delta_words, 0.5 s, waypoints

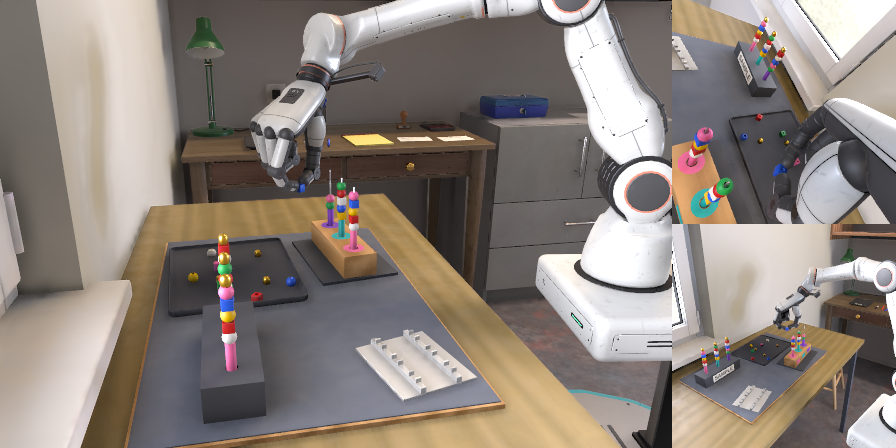R -72 283 990, 0 100 0, -58 0 -81, 0, tips 25 51 154, 26 82 156, 9 64 89, -14 61 80, -31 60 72. Base. Camera 427, 0 33 94, 100 0 0

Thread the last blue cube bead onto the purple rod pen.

R right 20 up 40 away 30 cw 20 close 1t501505498i501496498m500500500r500500500l501499501 B499500500
